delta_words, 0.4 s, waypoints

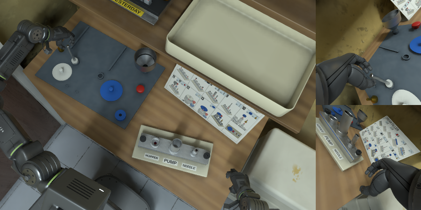R 333 1124 88, 0 100 0, -4 0 100, 33, tips 13 17 104, 20 62 105, 5 62 105, -8 34 55, -18 32 50. L -334 1086 651, 0 100 0, -76 0 -65, 23, tips 13 -22 104, 20 -57 105, 5 -58 105, -8 -34 55, -18 -33 50. Base. Camera 1251, 5 94 33, 100 -5 0

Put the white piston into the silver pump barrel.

R right 0 open 1t501500500i500500500m500499499r500500500l500500500 L right 1 down 28 tipaway 0 close 5t500499500i501501500m500502500r500501500l501500500 B500500500
